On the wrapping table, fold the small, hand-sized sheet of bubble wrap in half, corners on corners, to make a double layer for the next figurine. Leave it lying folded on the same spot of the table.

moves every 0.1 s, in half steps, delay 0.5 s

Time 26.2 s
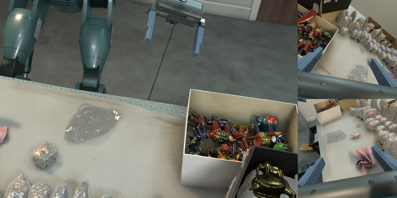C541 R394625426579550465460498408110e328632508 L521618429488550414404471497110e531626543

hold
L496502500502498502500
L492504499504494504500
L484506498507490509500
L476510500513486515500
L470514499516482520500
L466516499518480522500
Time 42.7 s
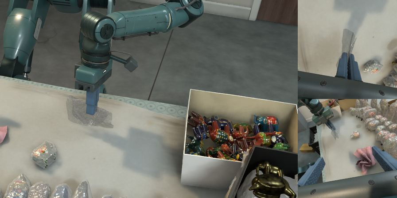C541 R394625426579550465460498408110e328632508 L474659413492596472473471408004e530619479

L493512485469498511500
L497520490475498508500
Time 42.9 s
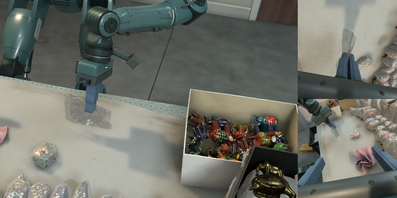C541 R394625426579550465460498408110e328632508 L474656411488591460474459413004e533619483

L498524498481500506500
L499526508488502503500e479538550
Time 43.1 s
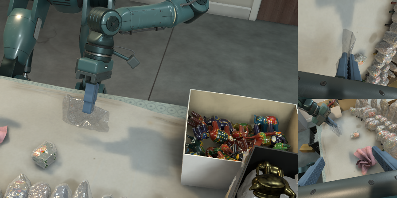C541 R394625426579550465460499408110e328632508 L473655408485584449476446419004e535619486

L498522516494502501500e425584585
L504522520e366612613
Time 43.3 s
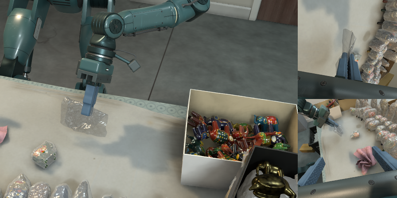C541 R394625426579550465460498408110e328632508 L472656406481577439478436426004e536620490

L514524523500498500500e357592604
L514520519e399550566
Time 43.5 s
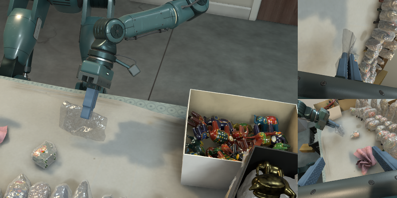C541 R394625426579550465460498408110e328632508 L472658405480571432480429432004e536622494

L507508509e453518525
hold
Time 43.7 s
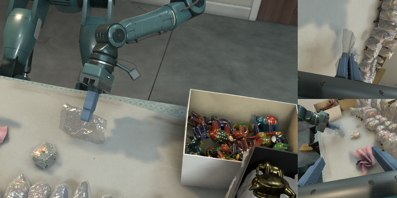C541 R394625426579550465460498408110e328632508 L472661406478568430480427435004e535625499

L498500500502500500500
L498500500
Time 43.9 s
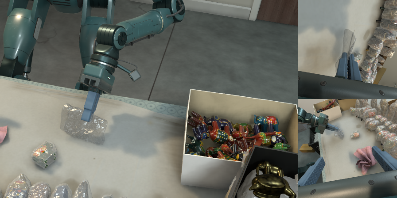C541 R394625426579550465460498408110e328632508 L473663409478568430480427435004e522637510

hold
L501506508500502500500
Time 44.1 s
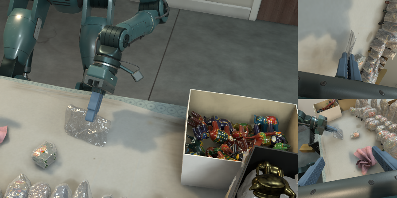C541 R394625426579550465460499408110e328632508 L474665411478568430480427435004e511643518

L507518527498506500500
L510524539498510500500
